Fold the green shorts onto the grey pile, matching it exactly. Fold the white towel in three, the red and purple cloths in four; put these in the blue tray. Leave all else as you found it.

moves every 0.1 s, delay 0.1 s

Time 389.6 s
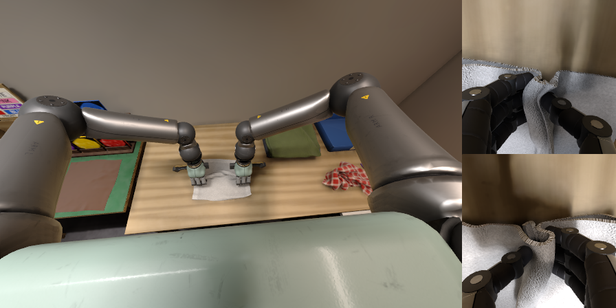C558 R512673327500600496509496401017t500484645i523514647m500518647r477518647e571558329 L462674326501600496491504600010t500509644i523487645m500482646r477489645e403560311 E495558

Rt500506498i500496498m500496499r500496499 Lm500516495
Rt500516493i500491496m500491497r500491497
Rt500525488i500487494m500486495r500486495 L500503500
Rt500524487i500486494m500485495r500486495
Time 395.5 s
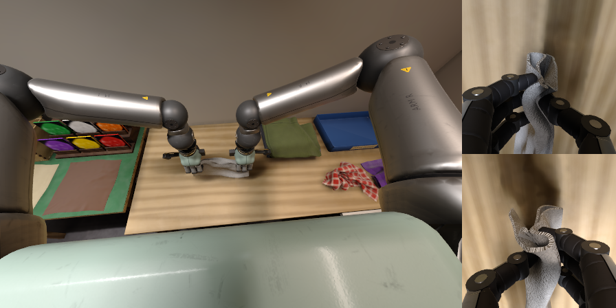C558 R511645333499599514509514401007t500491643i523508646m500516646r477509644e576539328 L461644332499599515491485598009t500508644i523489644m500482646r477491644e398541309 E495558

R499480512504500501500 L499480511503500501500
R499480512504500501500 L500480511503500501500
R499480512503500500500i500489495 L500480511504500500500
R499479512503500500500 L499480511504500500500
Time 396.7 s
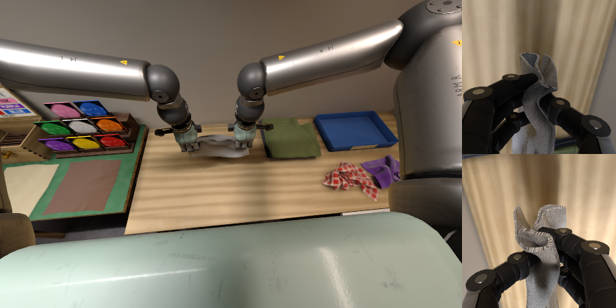C558 R510625347497597526509526404007t500491643i523507645m500516646r477509644e578527325 L460625344497597526491474596009t500509644i523490644m500482646r477491644e398526306 E495558

hold
hold
B502499497
B506496488
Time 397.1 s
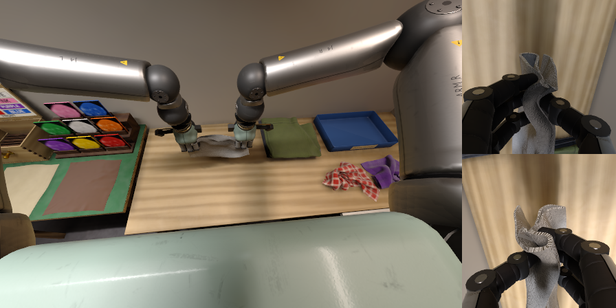C558 R510625347497597526509526404007t500491643i523507645m500516646r477509644e579527326 L460625344497597526491474596009t500509644i523490644m500482646r477491644e398526306 E495558

B511492475
B517487462
B522483451
B526480442
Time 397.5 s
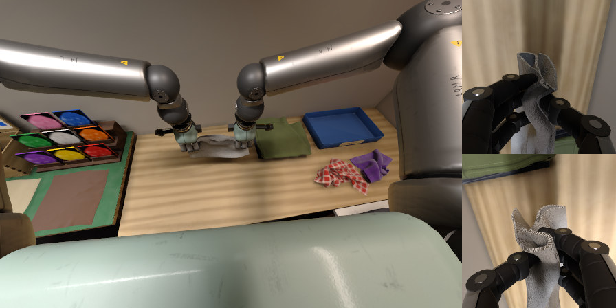C558 R510625348498597526509526404007t500492643i523507645m500516646r477509644e580527326 L461625344498597526491474596009t500509644i523490645m500482646r477492644e399526307 E495558

B529477435
B531475429
B532474425
B533473423
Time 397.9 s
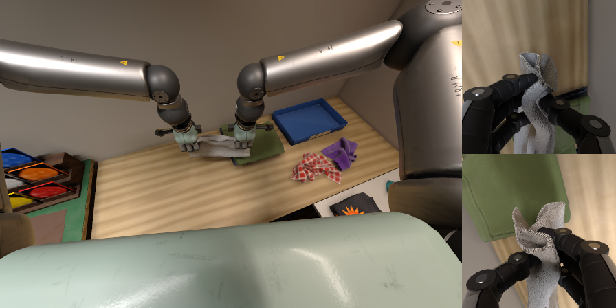C558 R510625347497597526509526404006t500492642i523507645m500516646r477509644e579527325 L460625344498597526491474596008t500508643i523490645m500482646r477492644e399526306 E495558

B534473423
B532474427
B530475431
L500498497 B528478437
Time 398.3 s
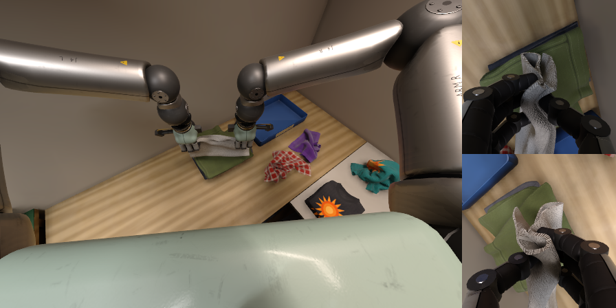C558 R510625347497597526509526404006t500493642i523507645m500517646r477509644e579527325 L460625343497597526491474596008t500508643i523490645m500482646r477492644e398526305 E495558

Lt500478487 B524482446
B519485456
B514489467
B509493479
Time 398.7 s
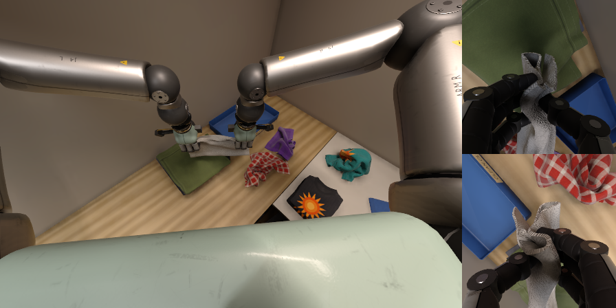C558 R510625347497597526509526404006t500493642i523506645m500517647r477509644e578527325 L460625343497597526491474596008t500508643i523489645m500482646r477492644e398526305 E495558

Rt500519489
hold
hold
hold
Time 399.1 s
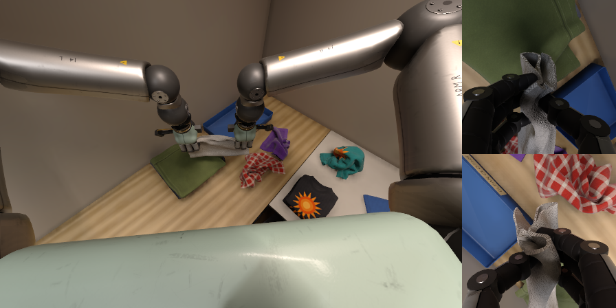C558 R510625347497597526509526404006t500493642i523506645m500517647r477509644e579527326 L460624344497597526491474596008t500508643i523489645m500482646r477492644e398526306 E495558

hold
hold
hold
hold
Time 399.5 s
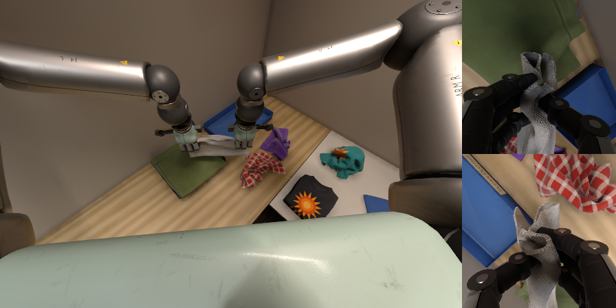C558 R510625347497597526509526404006t500493642i523506645m500517647r477509644e578527325 L460625344497597526491474596008t500508643i523489645m500482646r477492644e398526306 E495558

R500499498
hold
hold
hold
hold
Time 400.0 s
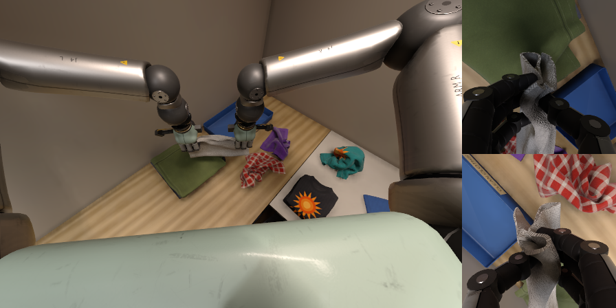C558 R510625347497597526509526404006t500493642i523506645m500517647r477509644e578527325 L460625344497597526491474596008t500508643i523490645m500482646r477492644e398526306 E495558

R501499510502498500500 L503500506501498500500
R502500522504496499500 L506500514502496499500
R504500527504495499500 L507500518503495499500
R504500526504495499500 L507500518503495500500
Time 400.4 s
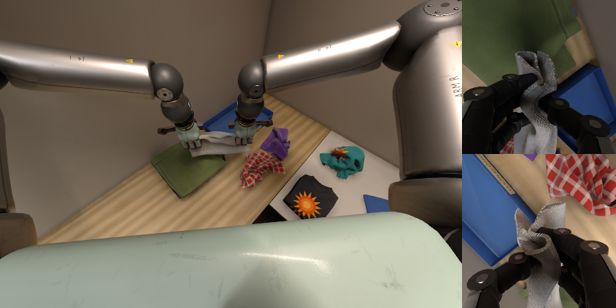C558 R510626355497596529514530406006t500493642i523506645m500517646r477508644e579528325 L462625349497596528486472595008t500508643i523490645m500482646r477492644e401527308 E495558

R503499526505495499500 L507499517503495500500
R503499525505495499500i500490495 L507499516503494499500
R503500525505495499500 L507500516503494499500
R502500525504495499500 L506500516503495499500
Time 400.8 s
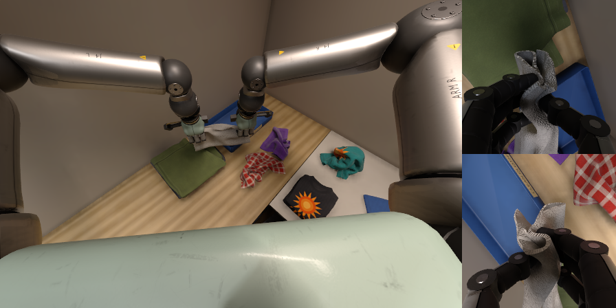C558 R511626367496593535522535409006t500493642i523506645m500517646r477507644e580529325 L465625357495595531477469592008t500508643i523490645m500482646r477492644e406528311 E495558

R503500526504495499500 L507499517503495499500
R502500526505494499500m500483494e497501501 L506499517503494499500
R503500525505494499500 L506500517503494499500
R503499525505495499500 L506500517503494499500
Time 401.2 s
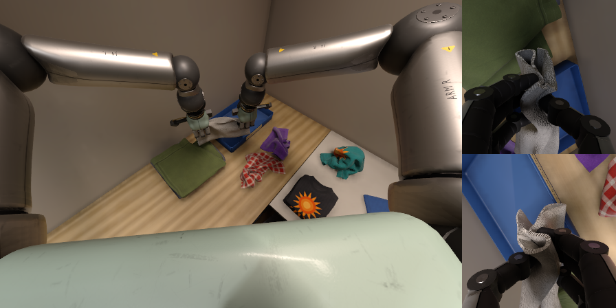C558 R512626378494591540530540413006t500493642i523506645m500517647r477507644e579529325 L467625365493594534469466589008t500508643i523491645m500482646r477492644e411529313 E495558

R503499526505495499500 L507500517503495499500
R502500525505494499500t500520488 L507500517503495500500
R503500525504494499500 L506500516503495500500e516501505
R503500526504495499500 L506500516503494499500
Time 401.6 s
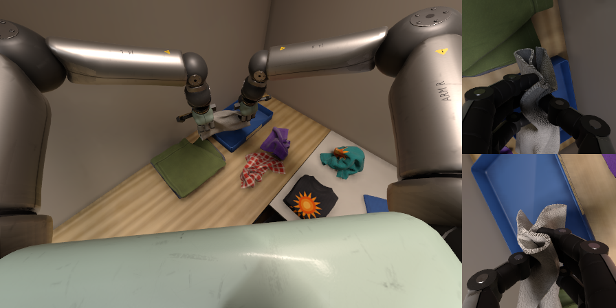C558 R514627390492589545537545419006t500493642i523506645m500517647r477507643e579531326 L470626373491593537463463585008t500508643i523491644m500482646r477492644e417530315 E495558

R502499526505495499500 L506499517503494499500
R502499525505495499500 L506499517503494499500
R503499525505494499500 L506499516503495499500
R503500525505494499500 L507500516503495499500
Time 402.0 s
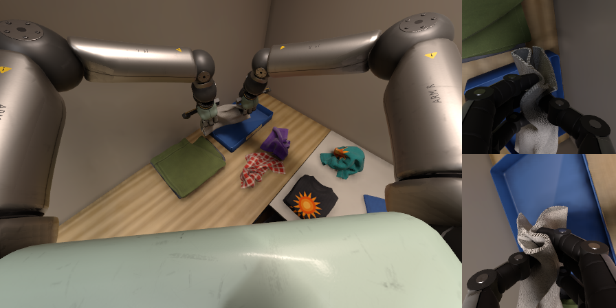C558 R515627402490586550544549425006t500493642i523506645m500517647r477506643e577533327 L473626381489591539455460580008t500508643i523491644m500482646r477492644e423532317 E495558

R502500525505495499500 L507500517503494499500
R502499525505495498500 L506500517503494499500
R503499525504495498500 L506499516503495499500
R502499525504494499500e489506503 L506499516503495499500
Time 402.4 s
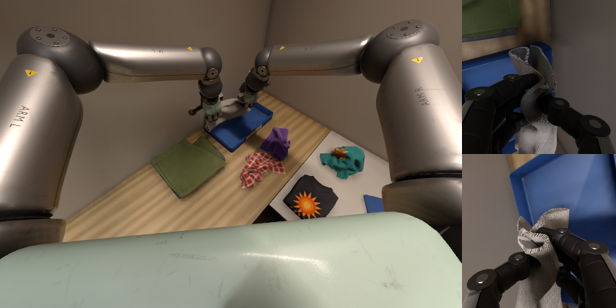C558 R516627414488583555550553432006t500493642i523506645m500517647r477506643e574535328 L476626389487590542448458575008t500508643i523491644m500482646r477492644e430535318 E495558

R502499525505494499500 L506500517503494499500
R502499526505495499500 L506500517503494499500
R502500525505495499500e491519504 L506499516503494500500
R503499525505495499500e491521504 L506500516503494500500
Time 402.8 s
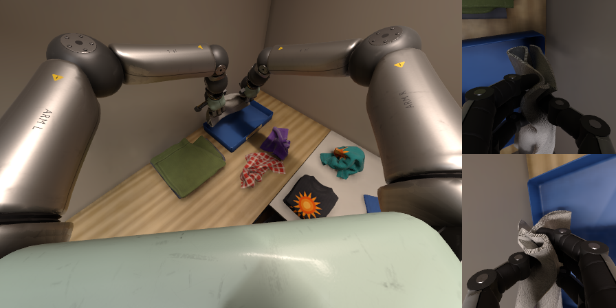C558 R516627426484579559556556440006t500493642i523506645m500516647r477506643e571539329 L478627397484589544442456568008t500508643i523491644m500482646r477492644e438537319 E495558

R504500525505495499500e488518503 L506500516503495499500
R502499525505494499500e483515503 L506499516503495499500
R502499525505494499500 L505499517503494499500
R502500523504495499500 L505500515503494499500
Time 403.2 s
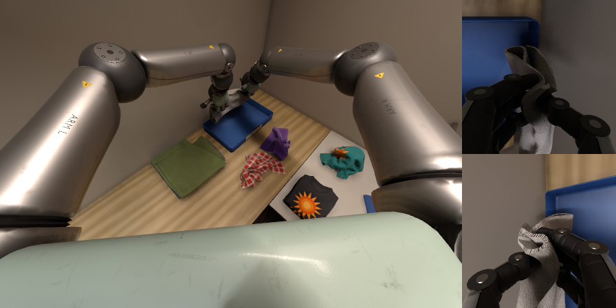C558 R517628437480576562562559448006t500493642i523506645m500516647r477506643e566545330 L481627404482587545436454562008t500508643i523491644m500482646r477491644e448541319 E495558

R502499514503497499500 L503499509
R500498503
hold
hold
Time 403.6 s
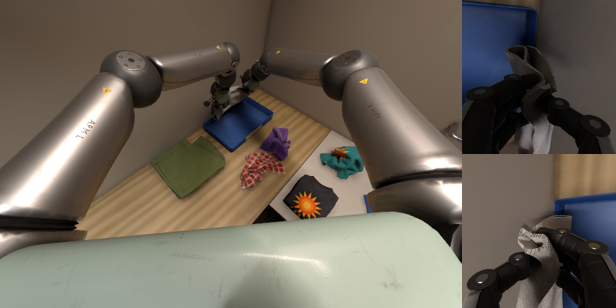C558 R518628441479574563564560451006t500493642i523506645m500516647r477506643e563547330 L482627407481587546434454559008t500508643i523492644m500483646r477491644e452543318 E495558

L498498498
hold
hold
hold
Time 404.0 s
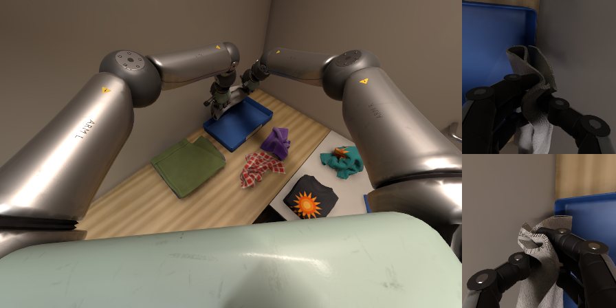C558 R518628441479574564564560451006t500493642i523506645m500516647r477506643e563547330 L482627407481587546434454559008t500508643i523492644m500483646r477491644e452543318 E495558

hold
hold
R500507498 L499507497
R500515498 L499516497
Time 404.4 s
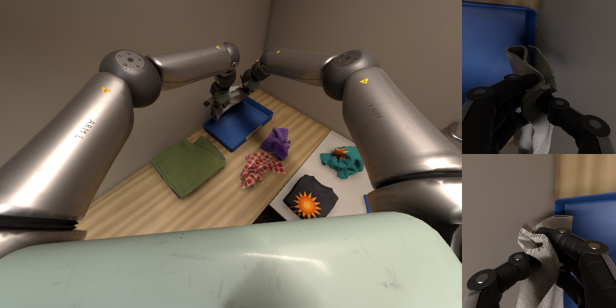C558 R518629441479574564563560451006t500493642i523506645m500516647r477506643e563548330 L482628407481587546434454559008t500508643i523492644m500483646r477491644e452543319 E495558

R499519498 L499521497
R499518498 L499520497
R499518497 L499519497
R499518496 L500519497
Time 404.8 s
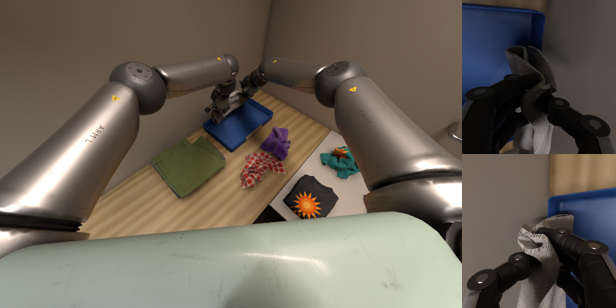C558 R518637441479574563564560451006t500493642i523506645m500516647r477506643e560554330 L482637407480587546434454559008t500508643i523492644m500483646r477491644e453549318 E495558

R499517497 L500519497
R499517497 L500519496
R502513494500500499500 L501515494500499500500
R505509492499500499500 L504511492
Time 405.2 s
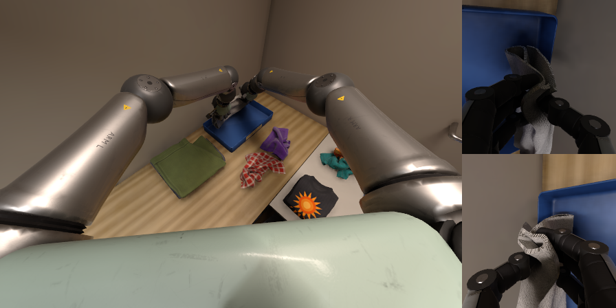C558 R518645440480575563564559451006t500493642i523506645m500516647r477506643e559559329 L483645406480587546434454559008t500508643i523492644m500482646r477491644e455554318 E495558

R507507491498500499500 L506508491
R507508491498500499500 L507508491500500499500
R507509491498500499500 L506508491499500499500
R507509491498500499500 L505508491
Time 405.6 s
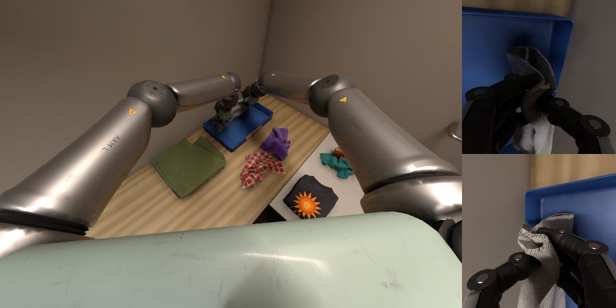C558 R521649437481577561564557449006t500493642i523506645m500516647r477506643e561560329 L486649403481587545434455560008t500508643i523492644m500482646r477491644e456557318 E495558

R506508492498500499500 L505508492
R506508492498500499500 L505509492499500499500
R506509492498500499500 L505509492
R505509492498500499500 L505509492
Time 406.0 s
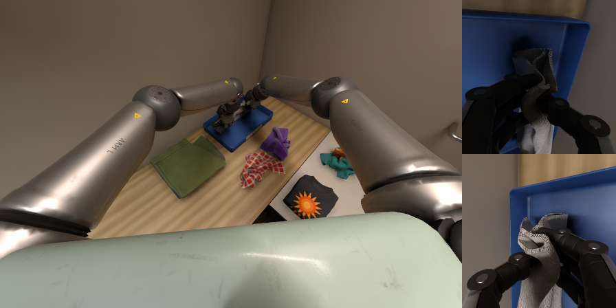C558 R524654435482579558565554447006t500493642i523506645m500516647r477506643e562561329 L488654400481588544434456560008t500508643i523492644m500482646r477491644e458559317 E495558

R505508493498500499500 L505509492
R506509492498499499500 L505509492499499500500
R506509492498499499500 L505510492
R506509492498500499500 L505509492499500499500
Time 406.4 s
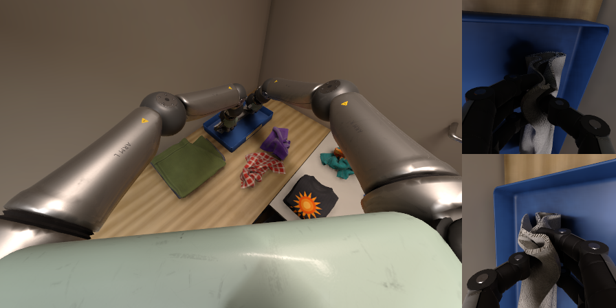C558 R526658432482581556566552446006t500493642i523506645m500517647r477506643e563563328 L491659398481588543433457560007t500508643i523492644m500482646r477491644e461563316 E495558

R505509493498500499500 L504509492
R505508493498500499500 L503509492
R503504495 L502505495
hold
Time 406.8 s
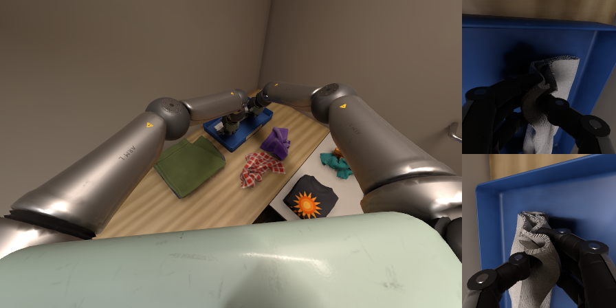C558 R528662430483583554566550444006t500493642i523506645m500517647r477506643e564564328 L493662396482589542433457561007t500507643i523491644m500482646r477491644e462565315 E495558

L499498498
hold
R499498498
hold
L498498498
L497498497
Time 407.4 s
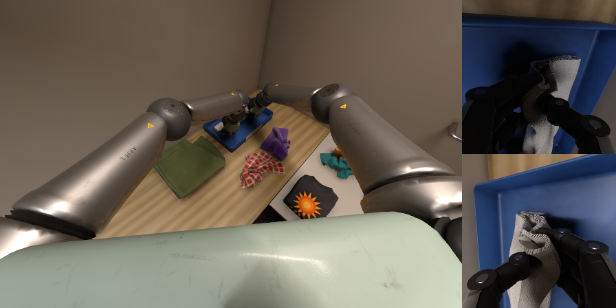C558 R528662430483583554566550444006t500493642i523506645m500517647r477506643e564565328 L493662396482589542433457561007t500507643i523491644m500482646r477491644e462565315 E495558

hold
hold
hold
R500499498 L499499498
R501501497499500500500 L500501497
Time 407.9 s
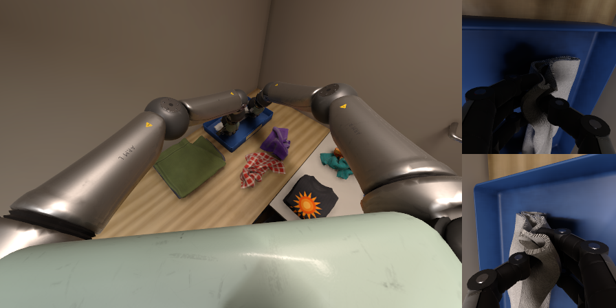C558 R528662430483583554566550444006t500493642i523506645m500517647r477506643e564564328 L493662396482589542433457561007t500507643i523491644m500482646r477491644e461565315 E495558

R501502496 L500503497
R501503496 L501503497
R502503496 L501503496499499499500
R502503496499500499500 L501504496
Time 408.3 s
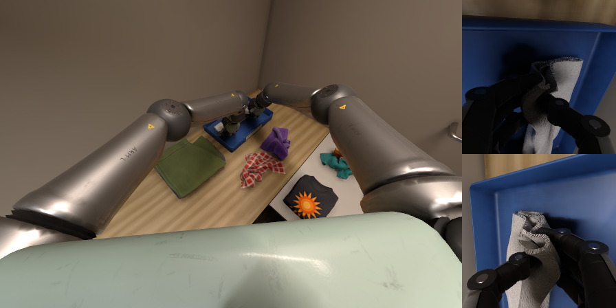C558 R529664429483583553566549443006t500493642i523506645m500517647r477506643e564565328 L494664395482589542433458561007t500507643i523491644m500482646r477491644e463566314 E495558

R502503496 L501504496
R501503496 L502504496
R501503496499500500500 L501503496
R501503496 L501503496
